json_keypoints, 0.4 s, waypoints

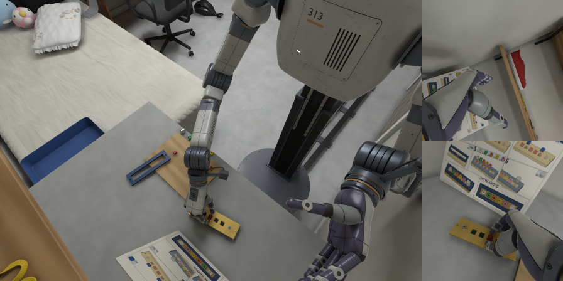R 520 -30 812, -10 39 -91, 97 25 0, 9, tips 15 30 124, 15 63 126, 7 45 63, -10 42 56, -22 42 51. L 525 191 1257, 79 -59 14, -61 -75 26, 96, tips 15 12 123, 21 -106 124, 4 -106 125, -13 -107 122, -28 -104 102. Base. Camera 652 135 1642, -37 -38 -85, -68 73 -3
{"right": {"points": [532.2, -77.6, 921.6, 506.1, -34.1, 811.9, 534.1, -26.8, 811.9], "thumb": [15.3, 29.8, 124.0], "index": [15.2, 62.9, 125.5], "middle": [6.9, 44.6, 63.1], "ring": [-9.8, 41.9, 56.1], "little": [-21.9, 42.0, 50.8]}, "left": {"points": [430.2, 262.5, 1240.2, 490.2, 147.9, 1272.3, 560.6, 234.9, 1241.8], "thumb": [15.0, 12.0, 123.1], "index": [21.1, -105.6, 124.2], "middle": [4.0, -106.2, 125.3], "ring": [-12.6, -106.9, 121.5], "little": [-28.2, -104.4, 102.2]}, "base": [0.0, 0.0, 0.000]}

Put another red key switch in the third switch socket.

{"right": {"points": [531.9, -77.9, 938.9, 505.4, -34.4, 829.2, 534.2, -27.0, 829.2], "thumb": [15.4, 30.0, 124.0], "index": [15.2, 64.5, 125.5], "middle": [6.9, 44.6, 65.1], "ring": [-9.8, 41.9, 59.1], "little": [-21.9, 40.5, 53.3]}, "left": {"points": [430.3, 262.5, 1240.1, 490.3, 147.9, 1272.2, 560.7, 234.9, 1241.7]}, "base": [-0.1, 0.0, 0.000]}
